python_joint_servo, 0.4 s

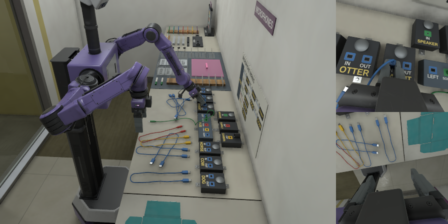R joints 78 98 130 120 -14 -148 86, 345 -429 331, 0 0 -100, 0 -100 0, 94. L joints 121 -9 -1 94 -3 14 5, 643 205 63, 64 -1 -77, -1 -100 0, 15. Torso joints 766. Base. Camera 508 -1311 951, -5 84 -54, 100 6 0
right.servo_j([1.357, 1.706, 2.261, 2.092, -0.248, -2.577, 1.496])
right.gripper.move(0.094)
left.servo_j([2.120, -0.155, -0.015, 1.641, -0.055, 0.248, 0.083])
left.gripper.move(0.015)
torso.move(0.766)
base.move(0.000, 0.000, 0.000)

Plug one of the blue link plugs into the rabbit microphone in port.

right.servo_j([1.349, 1.686, 2.267, 2.082, -0.243, -2.593, 1.517])
left.servo_j([2.057, -0.156, -0.025, 1.603, -0.057, 0.262, 0.080])
left.gripper.move(0.000)
base.move(0.000, 0.000, 0.001)
